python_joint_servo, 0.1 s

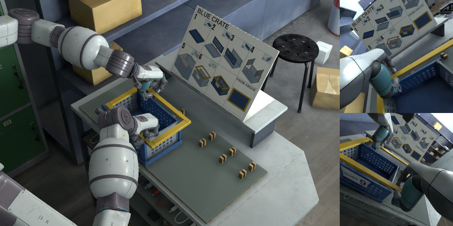R joints 53 46 -52 123 26 -77 52, 629 -121 154, 7 3 -100, 98 17 8, 3, tips 24 41 133, 27 74 135, 9 55 80. L joints 82 35 -80 101 29 -80 78, 772 74 162, 7 3 -100, -98 -16 -7, 4, tips 24 -39 133, 27 -72 135, 9 -55 82. Torso joints 522. Base. Camera 150 -1083 1361, 37 61 -70, 86 -52 0
right.servo_j([0.929, 0.797, -0.910, 2.152, 0.455, -1.339, 0.909])
right.gripper.move(0.003)
right.move_thumb(0.024, 0.041, 0.133)
right.move_index(0.027, 0.074, 0.135)
right.move_middle(0.009, 0.055, 0.080)
left.servo_j([1.438, 0.605, -1.393, 1.764, 0.514, -1.396, 1.354])
left.gripper.move(0.004)
left.move_thumb(0.024, -0.039, 0.133)
left.move_index(0.027, -0.072, 0.135)
left.move_middle(0.009, -0.055, 0.082)
torso.move(0.522)
base.move(0.000, 0.000, 0.000)

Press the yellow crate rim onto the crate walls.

right.servo_j([0.930, 0.729, -0.943, 2.157, 0.394, -1.395, 0.945])
right.gripper.move(0.000)
right.move_thumb(0.024, 0.043, 0.131)
right.move_index(0.027, 0.071, 0.134)
right.move_middle(0.009, 0.055, 0.081)
left.servo_j([1.425, 0.673, -1.394, 1.799, 0.521, -1.369, 1.340])
left.gripper.move(0.000)
left.move_thumb(0.024, -0.042, 0.132)
left.move_index(0.027, -0.069, 0.134)
left.move_middle(0.009, -0.054, 0.082)
